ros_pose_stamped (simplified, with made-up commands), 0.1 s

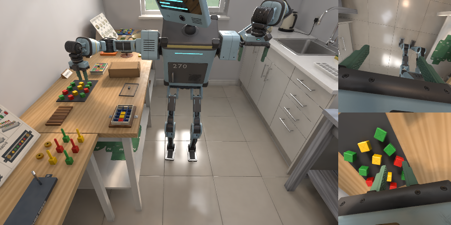R 239 -676 94, -2 1 -100, 19 98 1, 34. L 332 320 299, 0 0 -100, 0 -100 0, 110. Base. Camera 1331 -51 675, -80 -5 -60, -6 100 1
right_pose: {position: {x: 0.2388, y: -0.6759, z: 0.0939}, orientation: {x: -0.097, y: -0.995, z: -0.004, w: 0.009}}
right_gripper: {position: 0.0344}
left_pose: {position: {x: 0.3318, y: 0.3199, z: 0.2986}, orientation: {x: 1.000, y: 0.000, z: 0.000, w: 0.000}}
left_gripper: {position: 0.1100}
base: {forward: 0.0000, left: 0.0000, turn_left: 0.000}

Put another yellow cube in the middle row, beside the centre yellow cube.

right_pose: {position: {x: 0.2024, y: -0.7124, z: 0.0909}, orientation: {x: -0.115, y: -0.993, z: 0.000, w: 0.009}}
left_pose: {position: {x: 0.3320, y: 0.3198, z: 0.2990}, orientation: {x: 1.000, y: 0.000, z: 0.000, w: 0.000}}
base: {forward: 0.0002, left: -0.0001, turn_left: 0.000}
